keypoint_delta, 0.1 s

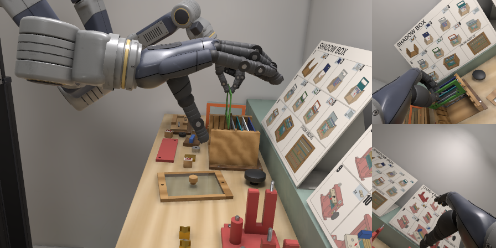R 68 113 429, 70 71 9, 70 -71 8, 96, tips 15 -12 123, 21 106 124, 4 106 125, -13 107 122, -28 104 102. L 130 195 927, 8 100 -2, -100 8 4, 0, tips 14 -40 124, 24 -54 125, 6 -54 125, -11 -43 56, -22 -42 51. Base. Camera 406, 1 31 95, 100 -3 0

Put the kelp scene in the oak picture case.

R500500500r500500500 L500505500t501488496i499507497m500506497r500500500l500500500 B500500500
